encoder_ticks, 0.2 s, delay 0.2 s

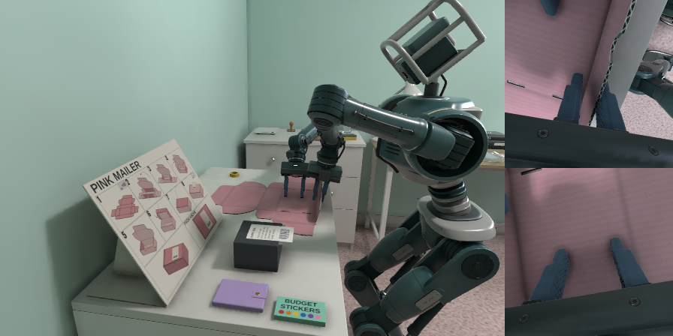R joints 84 45 -101 108 -81 47 -33, 431 -66 18, 2 55 -83, 100 -3 1, 50. L joints 111 11 -117 119 -92 63 15, 342 7 42, 16 0 -99, -99 2 -16, 16. Torso joints 314. Base. Camera 379 1068 483, 17 -94 -30, -98 -18 -1
3004,2561,903,3274,1126,2586,1670,50,3307,2171,722,3402,1005,2770,2219,16,314,0,0,2048

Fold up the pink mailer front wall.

2998,2558,896,3273,1118,2582,1672,50,3264,2190,733,3337,1113,2775,2097,0,315,0,0,2048
